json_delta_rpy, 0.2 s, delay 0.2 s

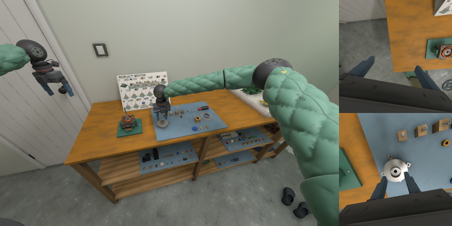R 744 107 929, 0 0 -100, 32 -95 0, 46. L 656 651 1149, 0 0 -100, 0 -100 0, 110. Camera 149 13 1460, 78 6 -63, 7 -100 0

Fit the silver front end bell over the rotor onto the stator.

{"right": {"position": {"x": 0.1, "y": 0.5, "z": -11.3}}, "left": {"position": {"x": 0.0, "y": 0.4, "z": -0.2}}}
